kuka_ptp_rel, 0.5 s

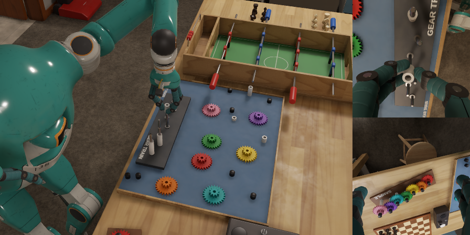R joints 124 110 -53 133 130 -91 -38, 333 -250 251, 16 23 -96, -17 96 20, 126, tips 0 -75 146, 12 74 147, -12 74 147. L joints 93 106 -48 138 -70 89 -104, 348 298 116, 1 0 -100, -96 -29 -1, 5, tips 0 11 146, 12 -10 147, -12 -12 147. Torso joints 363. Base. Camera 855 -462 952, -38 61 -70, 85 53 0

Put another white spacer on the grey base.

L: PTP_REL {A1 -2.83, A2 0.43, A3 -1.21, A4 3.43, A5 -5.56, A6 -4.06, A7 2.23}
L: GRIP(0.0)
L: SET_thumb({thumb_x 0.0, thumb_y 1.3, thumb_z -0.1})
